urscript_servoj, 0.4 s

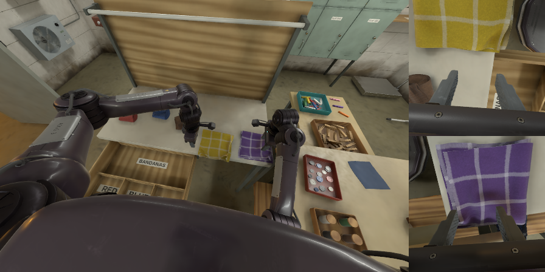R joints 13 -5 4 99 -18 -106 -75, 523 -205 900, 10 0 -99, 99 0 10, 55. L joints 73 37 -88 97 -80 -19 59, 477 140 889, 9 0 -100, -100 -1 -9, 55. Torso joints 780. Base. Head 12 56. Camera 125 15 1479, 54 11 -83, 20 -98 0
servoj([0.2341, -0.0821, 0.0690, 1.7201, -0.3228, -1.8575, -1.3147]) # right
rq_move(127) # right
servoj([1.2821, 0.6398, -1.5436, 1.6859, -1.4003, -0.3274, 1.0249]) # left
rq_move(128) # left
set_torso([0.780])
set_base([0.000, 0.000, 0.0000])
set_head([0.2014, 0.9779])

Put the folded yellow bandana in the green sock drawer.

servoj([0.4399, -0.0534, 0.0526, 1.4141, -0.2961, -1.8047, -1.3037]) # right
servoj([1.4305, 0.3542, -1.7343, 1.3377, -1.3066, -0.1304, 0.9932]) # left
set_base([0.000, 0.000, -0.0003])
